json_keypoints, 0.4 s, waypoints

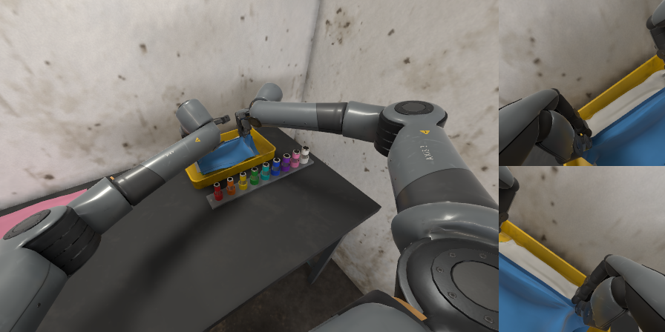R 744 -259 883, 7 6 -100, 99 15 8, 0, tips 13 39 121, 23 47 124, 6 54 123, -13 47 121. L 715 -79 887, 8 -3 -100, -98 -17 -7, 0, tips 17 -36 123, 24 -49 125, 6 -44 123, -13 -48 121. Base. Camera 127 -32 1313, 68 -28 -68, -38 -92 0
{"right": {"points": [735.5, -266.9, 1002.5, 734.0, -261.0, 882.2, 753.7, -258.0, 883.8], "thumb": [13.1, 39.4, 121.0], "index": [23.5, 46.9, 123.7], "middle": [5.6, 53.8, 122.6], "ring": [-12.6, 47.1, 120.8]}, "left": {"points": [705.5, -75.6, 1006.3, 704.8, -80.8, 886.0, 724.5, -77.5, 887.4], "thumb": [17.3, -36.1, 122.7], "index": [23.7, -49.2, 124.5], "middle": [5.6, -44.3, 122.9], "ring": [-12.6, -47.6, 121.2]}, "base": [0.0, 0.0, 0.000]}

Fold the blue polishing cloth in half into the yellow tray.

{"right": {"points": [760.5, -263.4, 982.7, 761.6, -256.8, 862.4, 781.2, -253.7, 864.4], "thumb": [20.5, 64.2, 109.1], "index": [22.3, 28.8, 114.1], "middle": [5.6, 48.2, 119.9], "ring": [-13.1, 47.7, 120.8]}, "left": {"points": [730.7, -70.9, 980.9, 732.8, -75.5, 860.6, 752.4, -72.2, 862.5], "thumb": [21.6, -67.1, 107.7], "index": [21.6, -29.6, 114.7], "middle": [5.6, -37.7, 118.7], "ring": [-12.9, -47.9, 121.2]}}
